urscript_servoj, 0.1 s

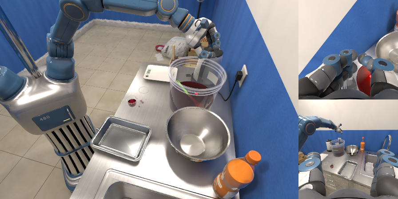R joints -1 -8 -3 130 81 59 -27, 386 -55 477, 39 92 -7, 91 -40 -12, 115, tips 0 -72 116, 15 70 117, -15 70 117. L joints -2 38 -71 66 62 27 6, 565 663 410, 66 56 -51, 23 -79 -57, 1, tips 0 32 116, 16 8 108, -16 8 107. Torso joints 286. Camera 926 195 701, -62 33 -72, 49 87 -2
servoj([-0.0102, -0.1319, -0.0490, 2.2740, 1.4208, 1.0320, -0.4733]) # right
rq_move(0) # right
set_thumb([0.000, -0.072, 0.116]) # right
set_index([0.015, 0.070, 0.117]) # right
set_middle([-0.015, 0.070, 0.117]) # right
servoj([-0.0291, 0.6674, -1.2307, 1.1469, 1.0800, 0.4720, 0.1106]) # left
rq_move(252) # left
set_thumb([0.000, 0.032, 0.116]) # left
set_index([0.016, 0.008, 0.108]) # left
set_middle([-0.016, 0.008, 0.107]) # left
set_torso([0.286])

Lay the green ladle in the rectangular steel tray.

rq_move(216) # left
set_thumb([0.000, 0.045, 0.116]) # left
set_index([0.015, 0.005, 0.112]) # left
set_middle([-0.015, 0.006, 0.111]) # left
